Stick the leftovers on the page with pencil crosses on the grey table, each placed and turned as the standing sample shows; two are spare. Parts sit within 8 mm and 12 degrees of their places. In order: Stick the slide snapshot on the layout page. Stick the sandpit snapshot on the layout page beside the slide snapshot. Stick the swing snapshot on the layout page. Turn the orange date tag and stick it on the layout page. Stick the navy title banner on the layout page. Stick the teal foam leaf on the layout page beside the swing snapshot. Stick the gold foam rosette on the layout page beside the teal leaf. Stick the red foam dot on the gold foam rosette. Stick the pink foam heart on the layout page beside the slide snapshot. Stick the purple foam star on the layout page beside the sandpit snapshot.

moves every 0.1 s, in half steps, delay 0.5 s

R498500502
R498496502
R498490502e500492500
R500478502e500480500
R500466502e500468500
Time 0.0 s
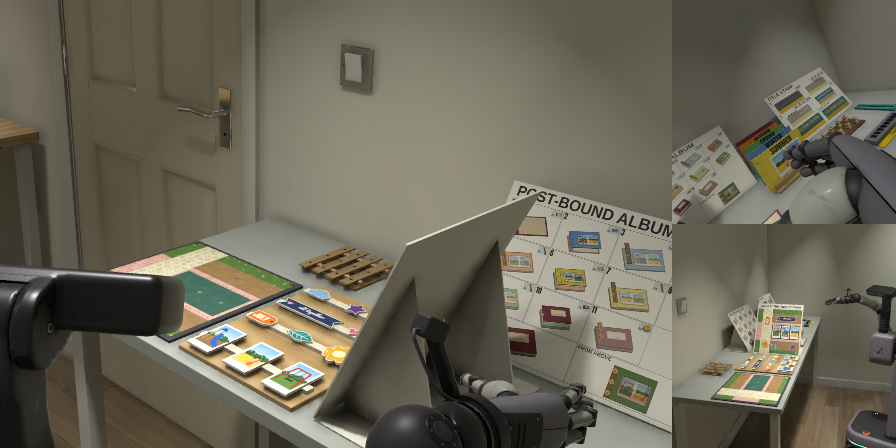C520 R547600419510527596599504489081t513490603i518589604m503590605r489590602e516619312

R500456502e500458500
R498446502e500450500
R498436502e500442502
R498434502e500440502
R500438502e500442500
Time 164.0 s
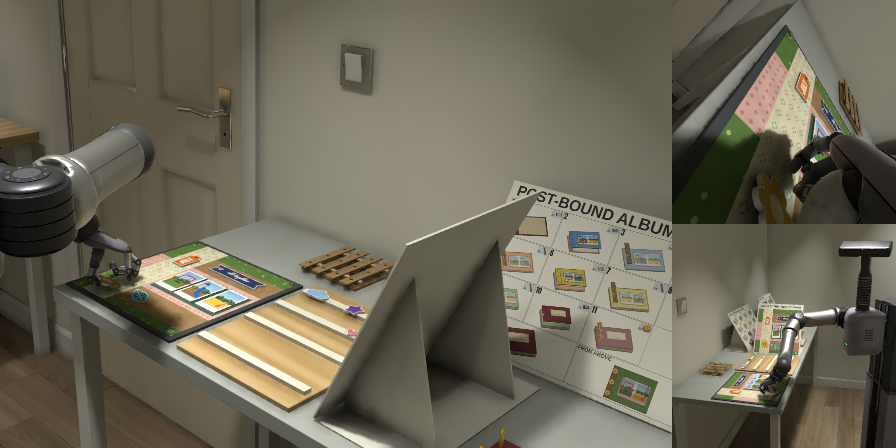C520 R398672621508598480587503550033t512507591i513568592m505537562r491533556e420592570

Rt500501499
hold
hold
R500496498503500496500
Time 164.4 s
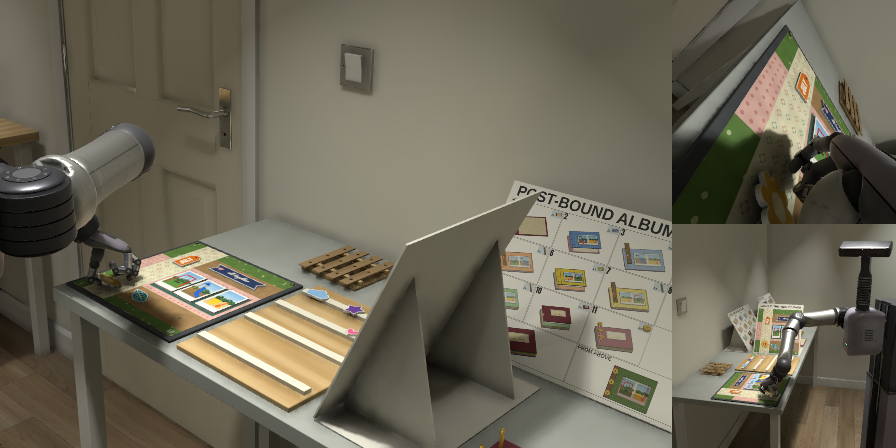C520 R398672621508598480587503550030t513510591i513568592m505537562r491533556e420592570

R500492498503500494500t500499499
R502490500505500493500
R506490503505500493500
R511492508505500493500t500498499
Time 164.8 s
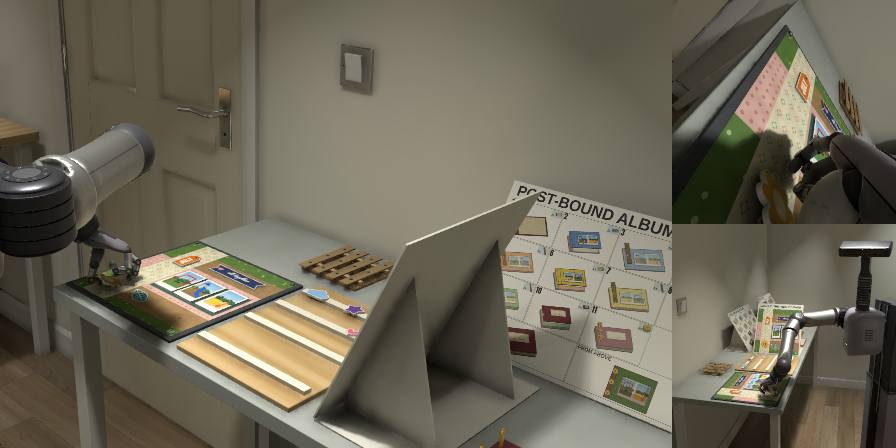C520 R398673621508598480587503550028t513511590i513568592m505537562r491533556e420592570

R514494510503500492500
R514496510504500490500
R514498510504500490500
R513500508
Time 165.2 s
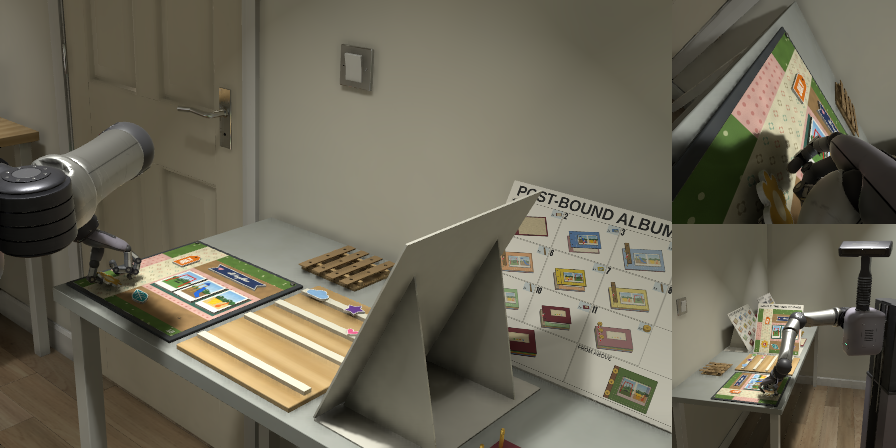C520 R399672622511598482587499549028t513511590i513568592m505537562r491533556e419591570

R509500508503500496500t500500499i500499500
Rt500503500i500497499m500500499r500500499
R498500500t501505500i501495499m500500497r500500497
R494500497t501506499i501494498
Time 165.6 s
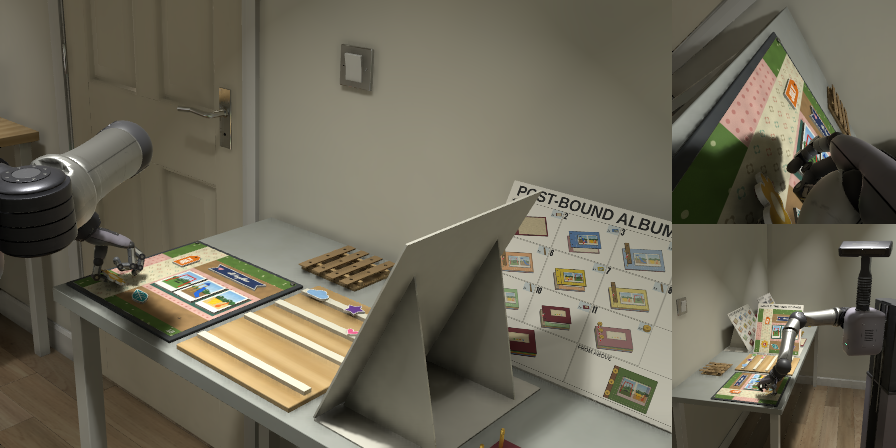C520 R401671623515598484587494549029t513511590i513568592m505537562r491533556e418591570

R495500495t500503500i500497500m500500497
R495500495t500503500i500498500m500500497r500500498
R493500495t500499500i500501500r500500498
Rt500501500i500499500m500500497r500500498
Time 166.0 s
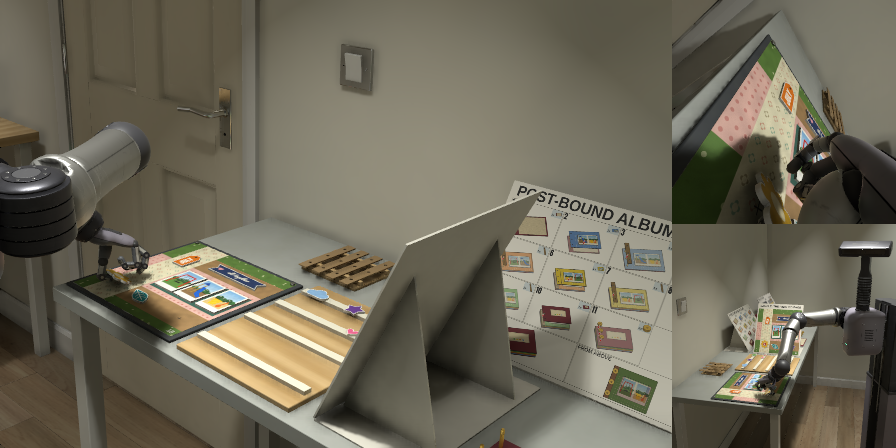C520 R403671625518597486587492549027t513512590i513566591m505537562r491533555e418591570

R493500495t500499500i500501500r500500498
Rt500501500i500499500m500500497r500500498
R495500495t500499500i500501500r500501498
R494498497t500501500i500499500m500500498r500501498
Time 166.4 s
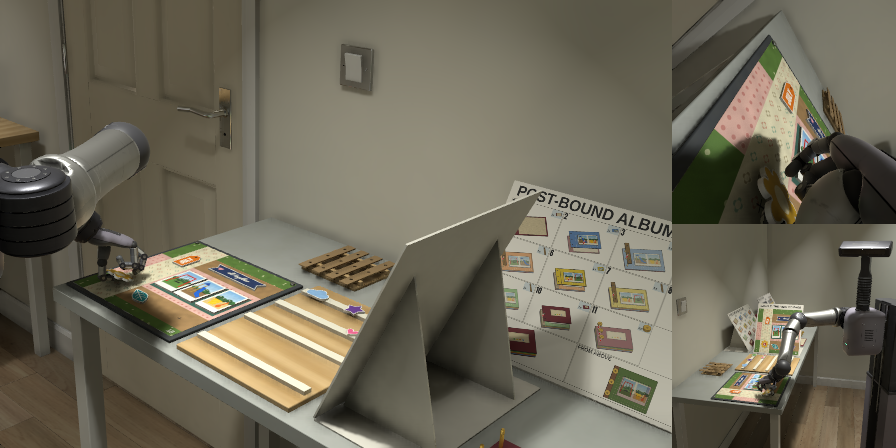C520 R402671624518597486587492549020t513517590i514562591m505537558r491533552e418591570

R492498497m500501498
R494498497t501504499i501494499r500501498
Rt501506499i501494499
Rt501506499i501494499r500501499
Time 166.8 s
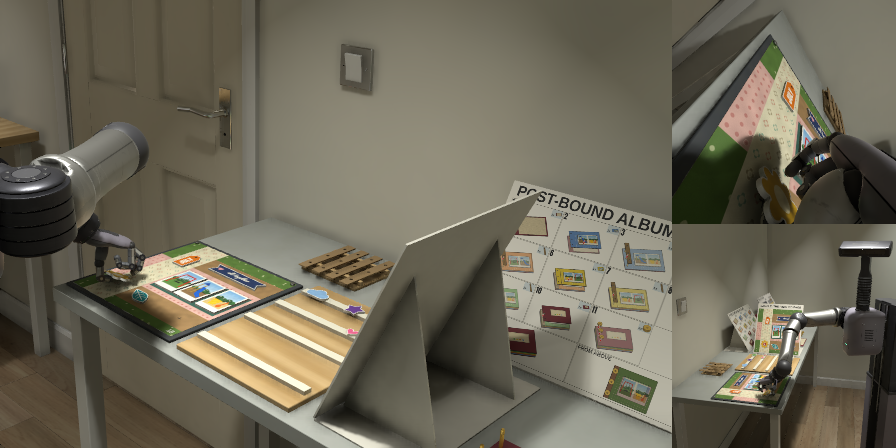C520 R401671624518597486587492549020t513517590i514562590m505537555r491534550e417591570

Rt500506499i500496500r500501499
Rt500504499i500497500
Rt500504500i500497500r500501500
Rt501503500i501497500
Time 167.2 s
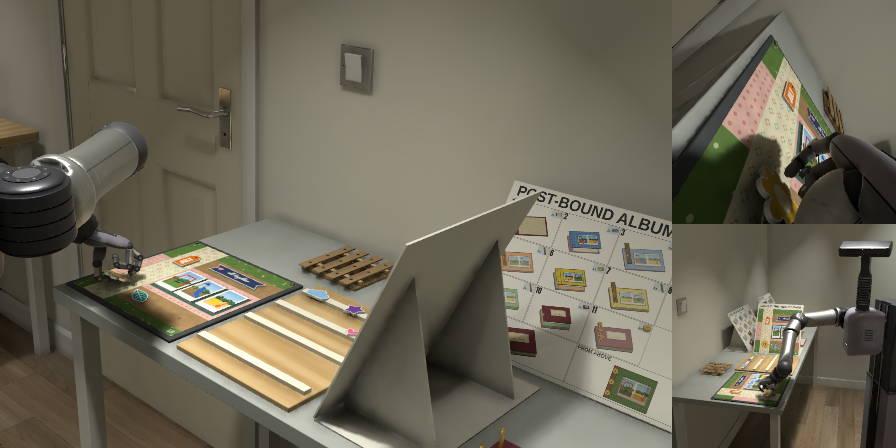C520 R400671623518597486587492549017t513519590i514559590m505538553r491535548e417591570

Ri500498500
Ri500499501
Rm500500502r500499501
Rt500500501m500499503r500499502
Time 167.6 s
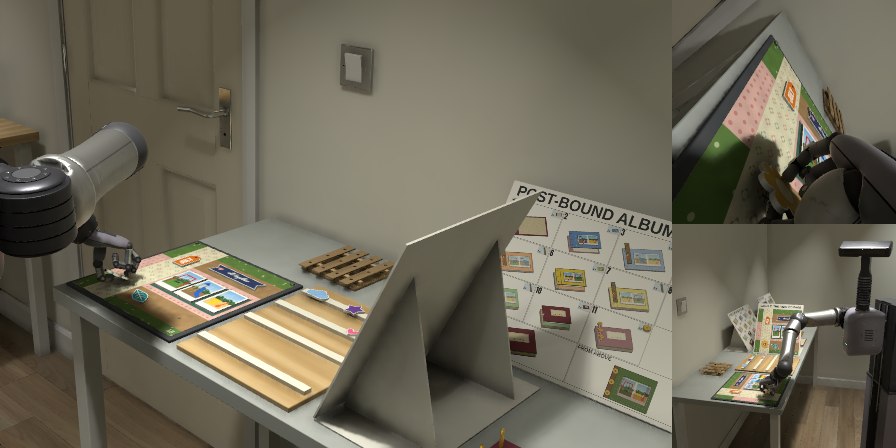C520 R400671623518597486587492549008t514525589i515554590m505538553r491536546e417591570

Rm500499504r500499503
Rm500500501r500500501
R500500500t500500499m500501498r500501498
R502500502t500499500i500502500m500501497r500501498
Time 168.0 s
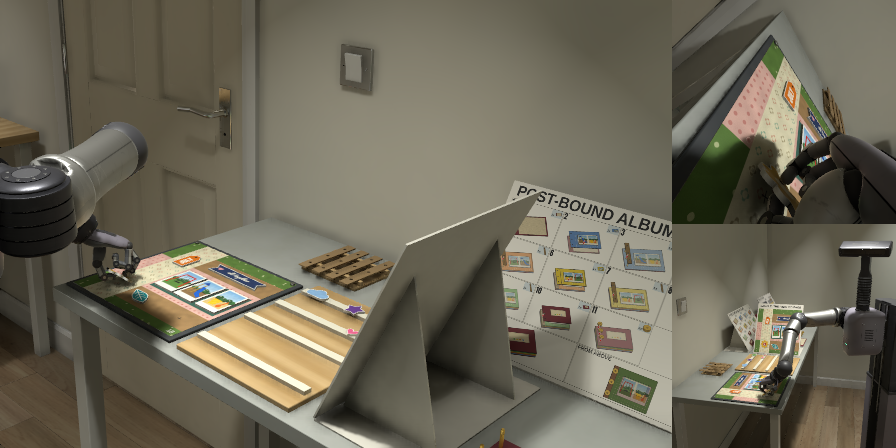C520 R400671623518597486587492549005t515528589i515552590m505538553r491536547e417591570

R504500503500500502500t500497500i500503500
R504500501499500504500t500496501i500505500
R502500500497500506500t500496501
R500500498i499502500
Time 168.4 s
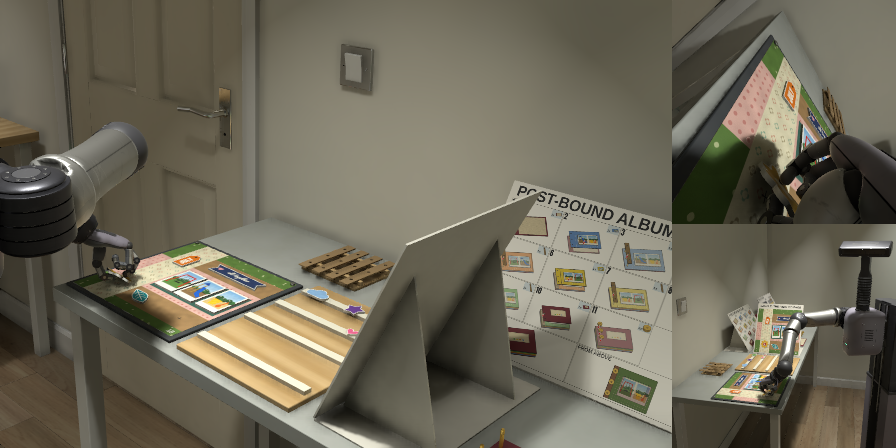C520 R400671623518597486587492549005t515527590i515552591m505537556r491536549e417591570

Rt499498500
hold
Rt499499499
Rt500499498
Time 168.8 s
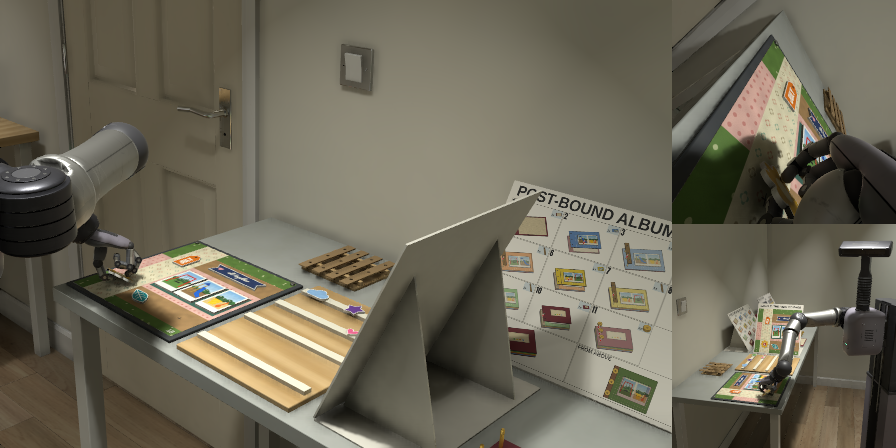C520 R401672624516598485587493549010t515524590i515555591m505538553r491536547e418591570

hold
hold
hold
R500500500499496506500
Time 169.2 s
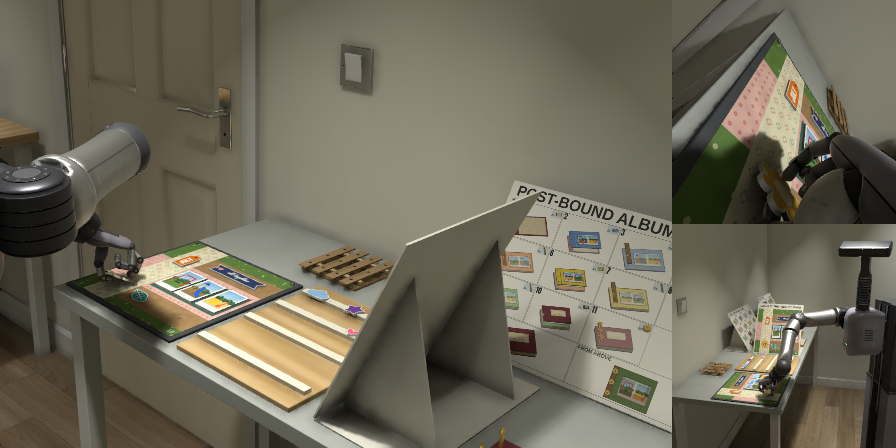C520 R401672624515598484587495550013t514522590i514557591m505538553r491536547e418591570

R500502500498494510500t500501501
R500504500498490514500
R498504500495490515500
R500504502493490517500
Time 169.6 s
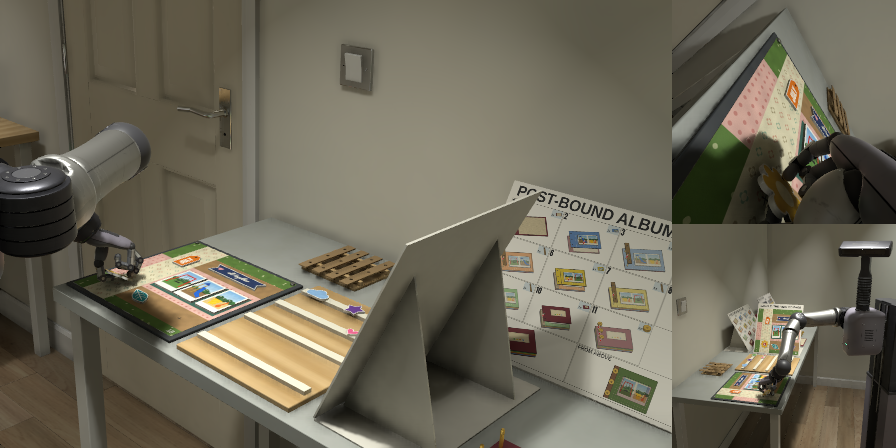C520 R401672624515598484587495549013t514521588i514557591m505538553r491536547e418591570

R500504502491492519500t501501500
R500504500491496519500
R500504500489498518500
hold
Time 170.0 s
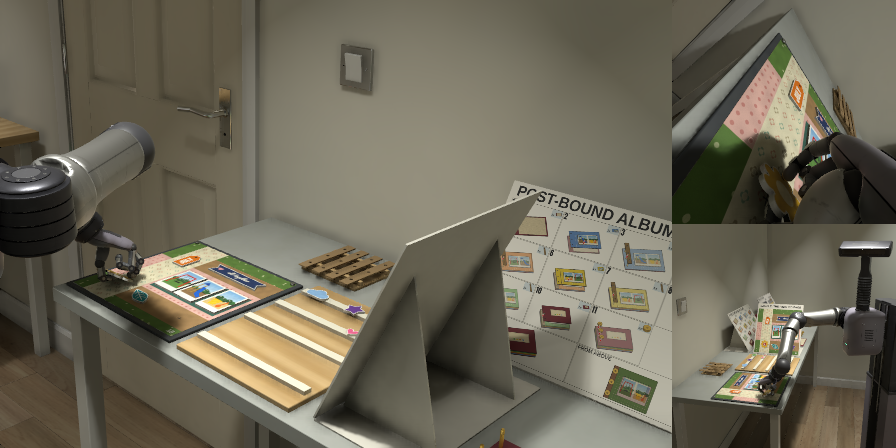C520 R401672624510598484585500553013t514522589i514557591m505538553r491536547e421591570

Ri500501501
hold
hold
hold
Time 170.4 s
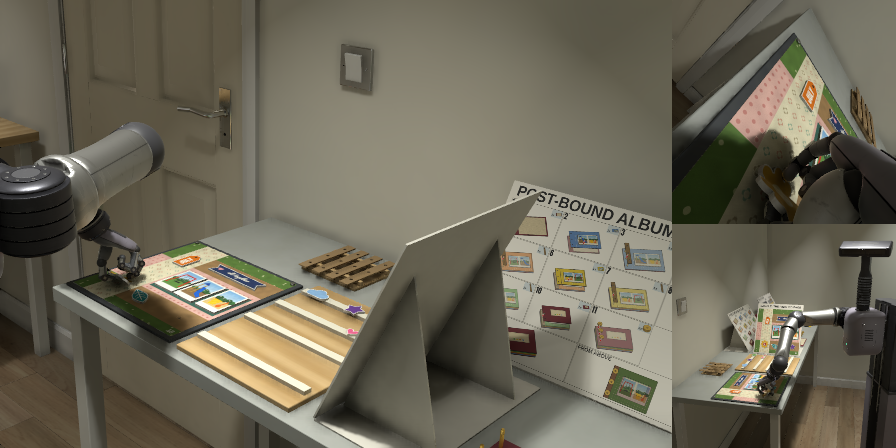C520 R400673624501598480582511556012t515523589i515556590m505538553r491536547e425591569

R498506498497500504500t499500499
R498506498495500507500
Ri499502502
Rt499498500i499505503m500499502r500499501
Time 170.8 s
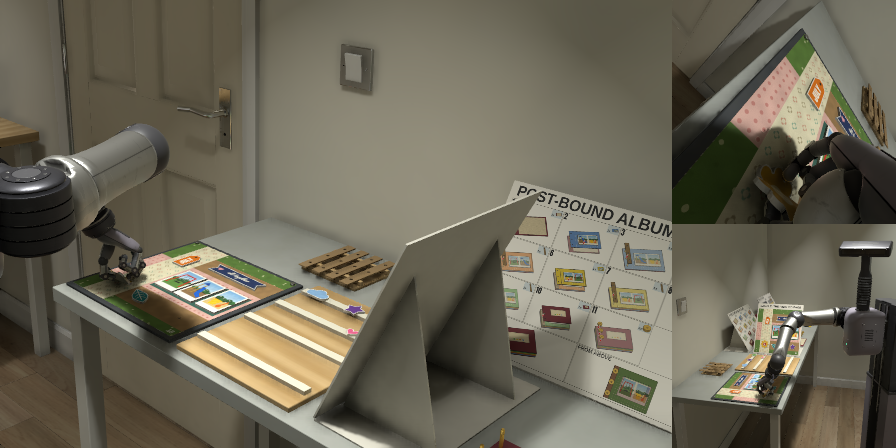C520 R400673624497597477581516556012t515523590i515556590m505538553r491536547e426591568

R496506497500500500500t499496500i499506503m500499505r500499504
R495506495501500496500t499494501i498509504m500499506
R493506495503500494500t499495500i498511504m500500506r500499505
R491506494503500494500t499495500i498514504m500500504r500499504
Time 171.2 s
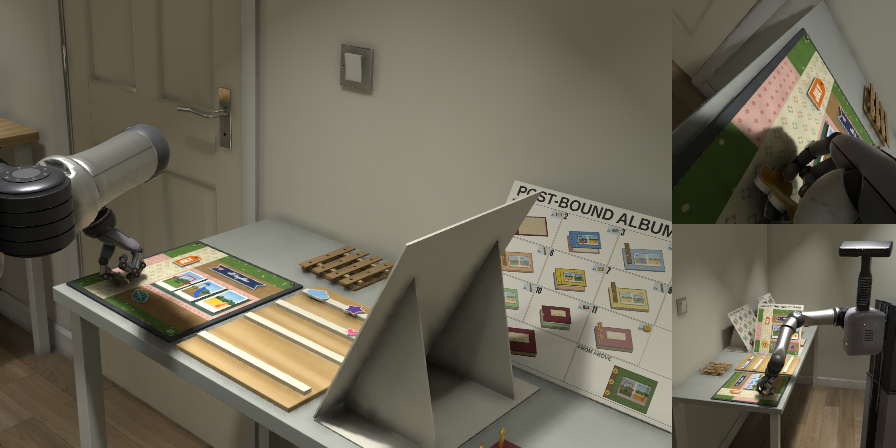C520 R400673624495597476581518556012t514522589i515556589m505538553r491536547e426592568

R491506492t499495499i498515504m500500503r500499504
R491508492501500496500t499495499i498514503
R493504495501500496500t500495500i499507501
R495504495501500494500t500495500i499508501
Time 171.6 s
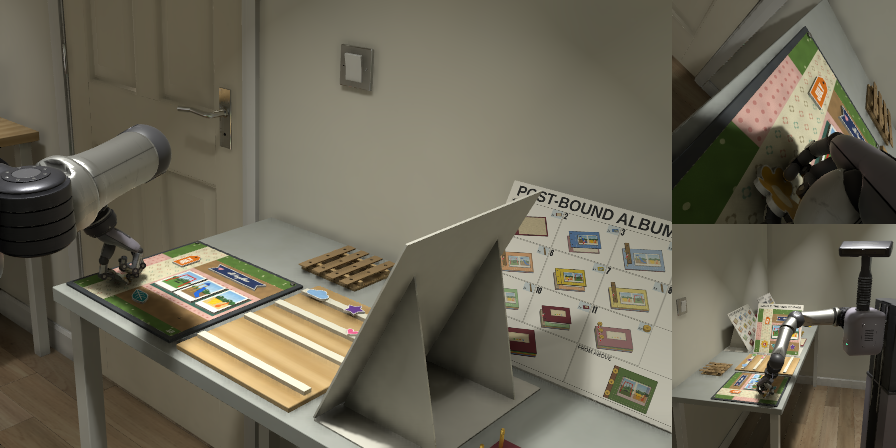C520 R400673624495597476581518556015t514519590i515557589m505536558r491535551e426591568

R495504495
R495504495503500496500t500495500i499507502
R495504495
R497504495
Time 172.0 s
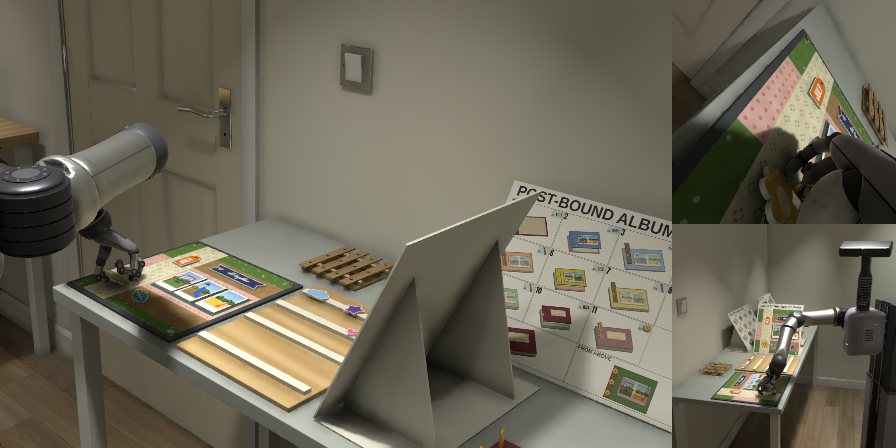C520 R399673623497597478581515556025t513515589i513567591m505536562r491534555e425591569

R499504496t501498499
Ri500503501
Rt501499499i500502501
R501504496498502500500i500501501
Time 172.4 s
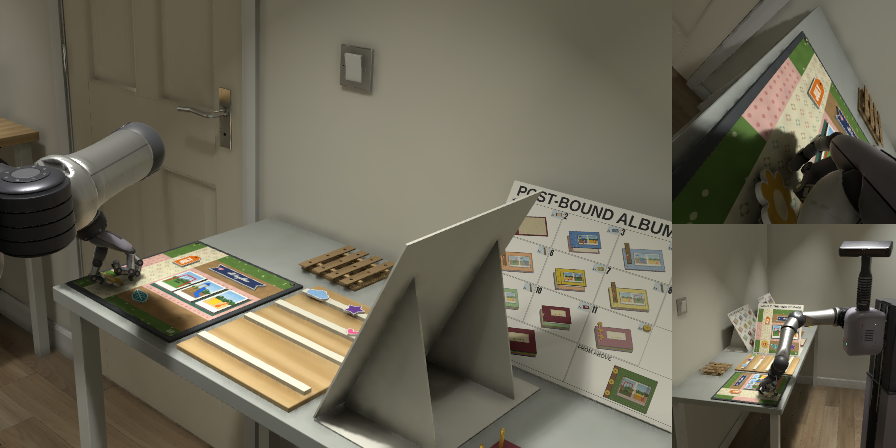C520 R398673622500598479582512556032t513510591i512572592m505536562r491534555e424591569

Ri500500501
hold
Rt501499500i500499501
hold
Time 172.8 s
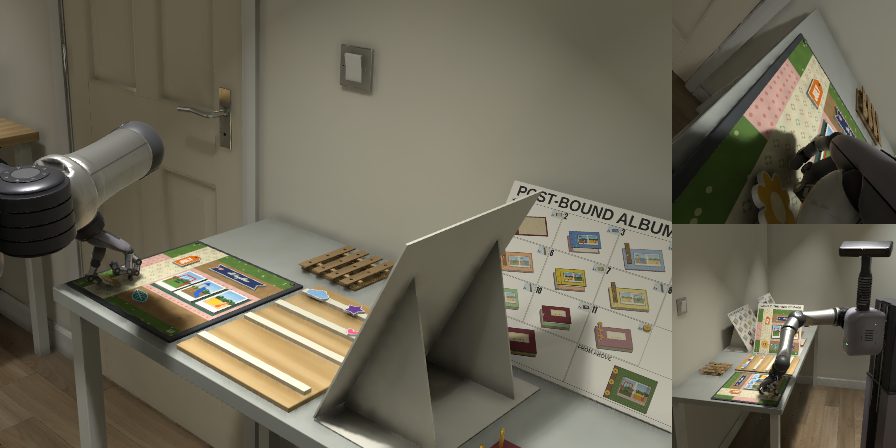C520 R397673622501598480582511557034t513509591i512574592m505536562r491534555e424591569

Rt500499500i499498501
hold
Ri500498501
Ri500498501
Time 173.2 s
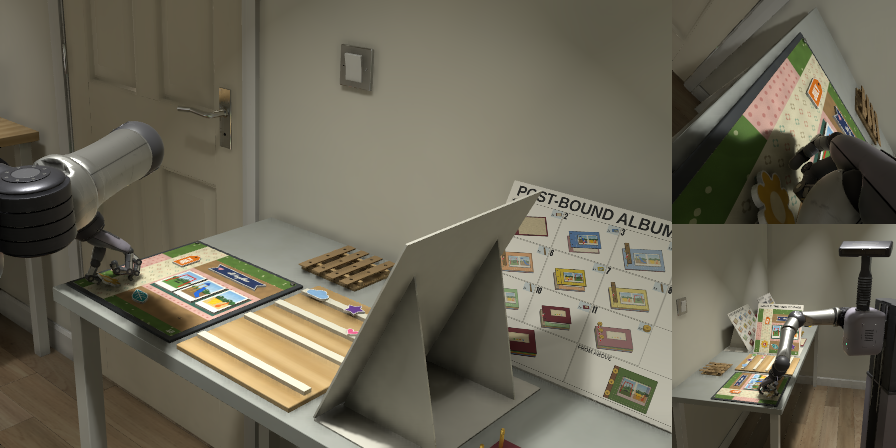C520 R397673622501598480582511556034t513509591i513573592m505536562r491534555e424591569

Ri500497501
R498502498500500498500
R498498500503500494500
R498492500506500491500t500501500i500498500
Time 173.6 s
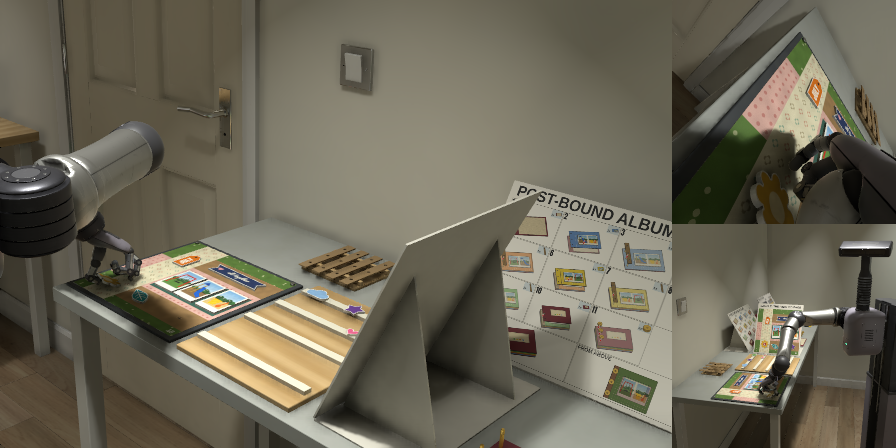C520 R397673622501598480582511556034t514508591i512572592m505536562r491534555e424591569

R498488500508502489500
R502486500508504487500i500500499
R506488501509506485500t499500500i500501499
R512492504507508485500
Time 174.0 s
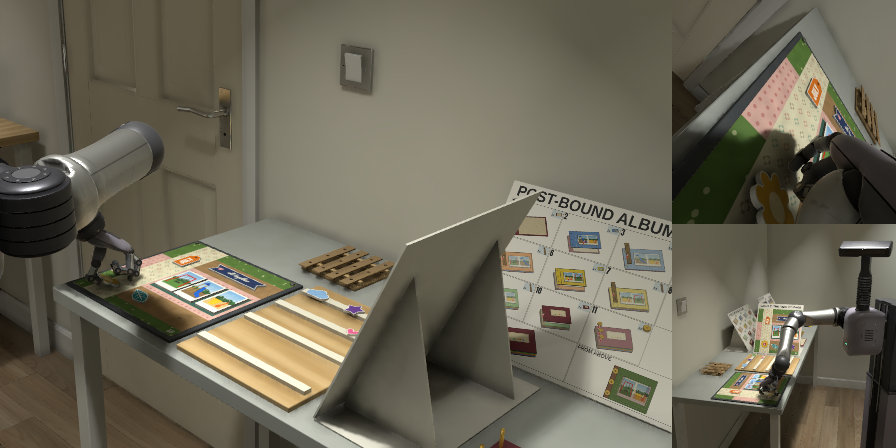C520 R398673622502598480582510556033t514508591i512570593m505536562r491534555e423591569

R515494507506510487500
R519496509504510488500t499500501
R519500509502510490500
R517502507501508492500t500502500i500498500
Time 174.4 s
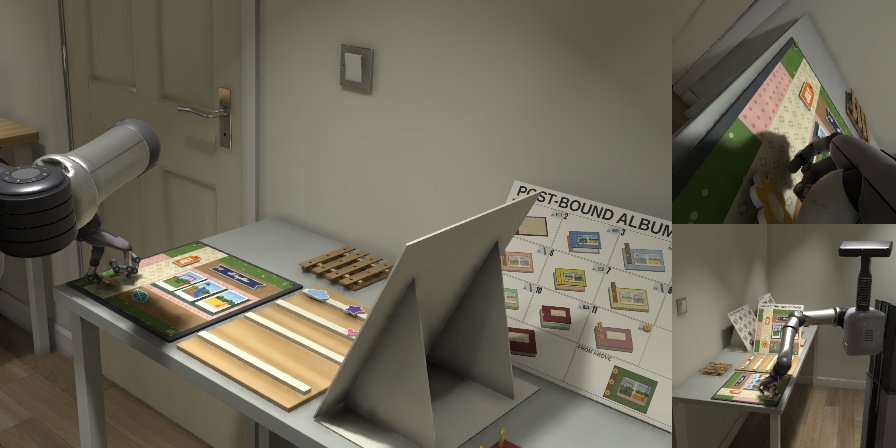C520 R398671622508598484583503555032t514509591i513569592m505536562r491534555e421589569

R512502504501506494500t501505499i501495499m500500499r500500499
R506502503501502496500t501507499i501494499m500500497r500500497
R500502500t501506499i501495499
R496502497500500498500t500503500i500498500m500500497
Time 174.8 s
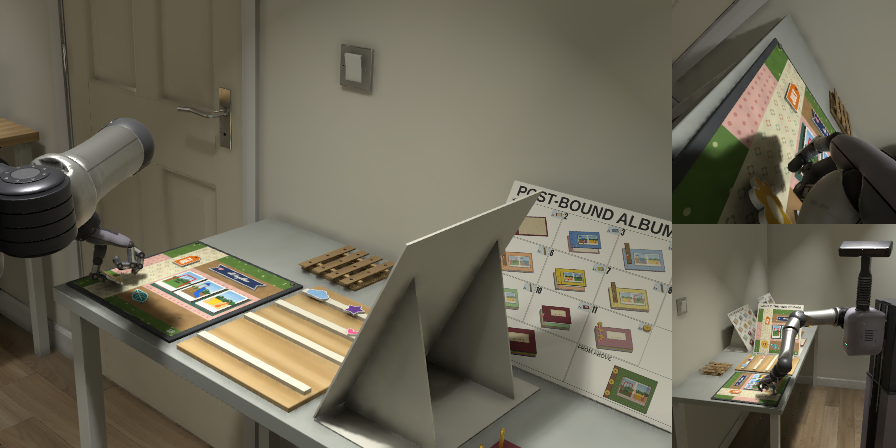C520 R401670624514598486586495551032t512508592i513570592m505536562r491534555e419590570

R495500495t500502500i500499500m500500497r500500498
R493500495t499500500r500500498
R493500495t500501500i500499500m500500497r500500498
R492500497t500499500i500501500r500500498
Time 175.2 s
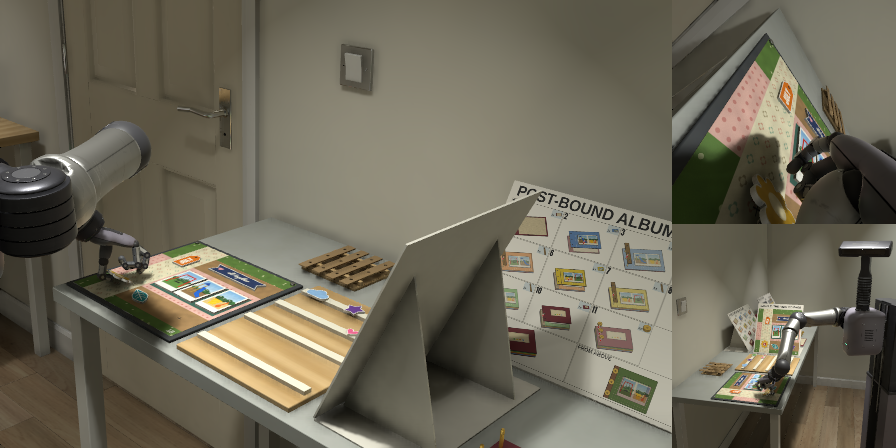C520 R403671625517598486587492548025t513513591i513565591m505537560r491534553e418591570

R492500497t501500500i500499500m500500498r500500498
R492498497t500499500i500501500m500500498r500501498
R495498495t500501500i500499500r500501498
R495498495t500499500i500501500m500501498
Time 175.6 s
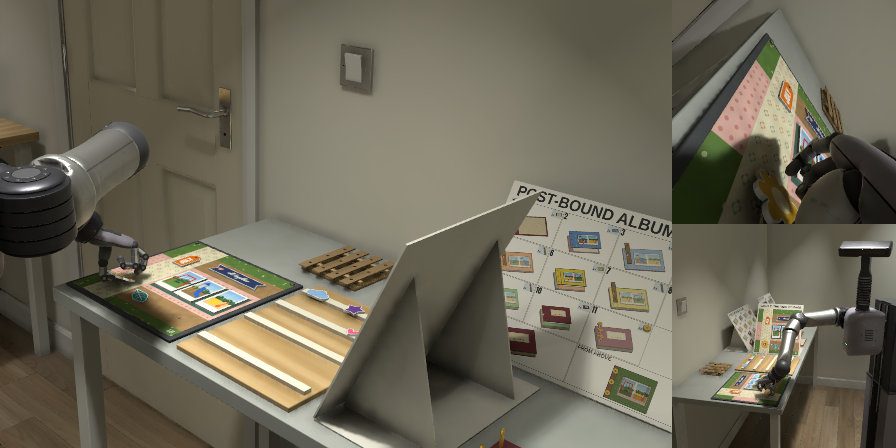C520 R402671624518597486587491548022t513516591i514563591m505537557r491534551e417591570

R495500495t500501500i500499500r500501499
Rr500501499
Rt501507498i501493499
Rt501507498
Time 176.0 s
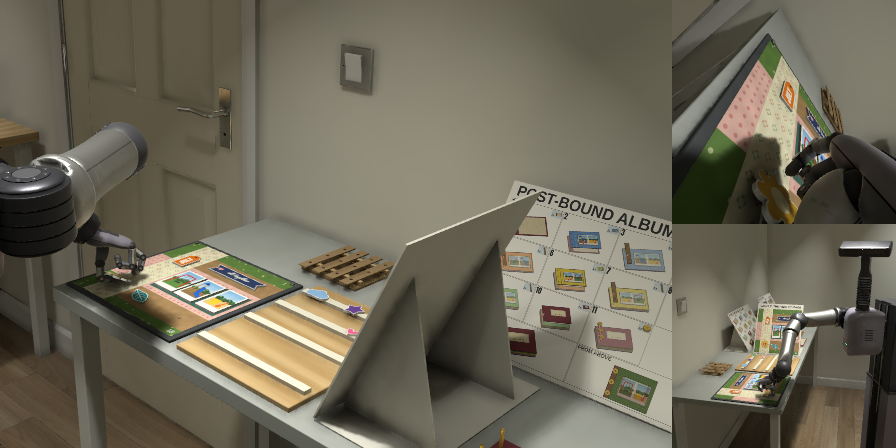C520 R401671624518597486587491548022t513515591i514563591m505537554r491535549e417591570

Ri501494499
R498498500t501505499i501496499
hold
Rt500503500i500497500
